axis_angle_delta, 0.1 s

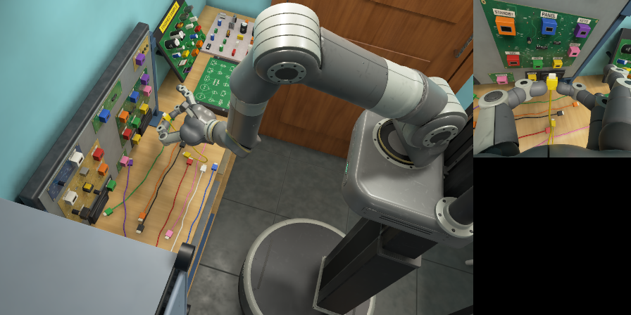R 662 -15 1038, 85 -28 -45, -22 -96 18, 13, tips 0 -20 158, 30 97 175, 0 16 160, -30 97 175. Base. Camera 342 651 1946, 8 -56 -83, -95 -31 11

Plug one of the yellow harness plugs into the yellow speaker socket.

position: 0.9 1.5 -3.2; rotation: 0.06 -0.99 -0.15 10.0; gripper: 0.0; thumb: 0.0 0.4 -0.2; index: 0.0 -0.1 0.0; middle: 0.0 -0.7 -0.4; ring: 0.0 -0.2 0.1
base: 0.0 0.0 0.0
